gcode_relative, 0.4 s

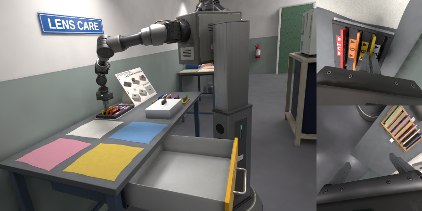R 463 -172 1125, 0 -1 -100, 1 100 -1, 110. L 509 551 895, 0 0 -100, 82 58 -1, 5. Base. Camera -895 945 1288, 83 -48 -28, -52 -85 -10

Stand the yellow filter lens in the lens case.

T2 G91 G1 X0.0 Y0.0 Z0.0 A0.0 B0.0 C0.0 S22.1
